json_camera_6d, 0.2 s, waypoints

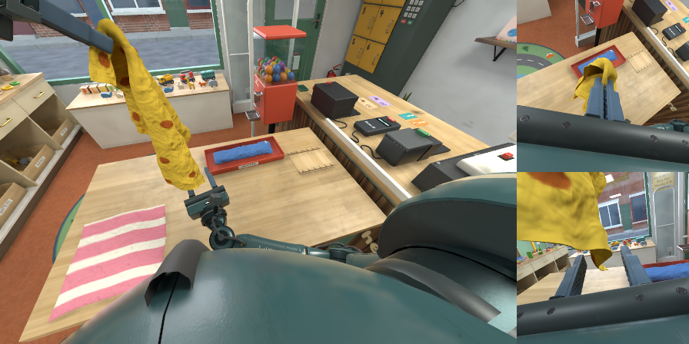R -185 10 523, -46 -78 42, 88 -36 31, 50. L -229 -187 247, 33 -8 94, 90 31 -29, 2. Base. Head -20 48. Camera 1360, 0 -67 -74
{"right": {"position": [-0.185, 0.010, 0.523], "rotation": [0.089, -0.511, -0.855, 0.881, -0.360, 0.307], "gripper": 0.050}, "left": {"position": [-0.229, -0.187, 0.247], "rotation": [0.269, -0.947, -0.178, 0.904, 0.312, -0.292], "gripper": 0.002}, "base": [0.000, 0.000, 0.000], "head": [-0.350, 0.839]}

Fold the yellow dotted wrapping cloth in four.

{"right": {"position": [-0.185, 0.010, 0.523], "rotation": [0.088, -0.512, -0.854, 0.881, -0.361, 0.307], "gripper": 0.010}, "left": {"position": [-0.229, -0.187, 0.247], "rotation": [0.270, -0.946, -0.179, 0.904, 0.313, -0.292], "gripper": 0.000}, "base": [0.000, 0.000, 0.000], "head": [-0.351, 0.839]}
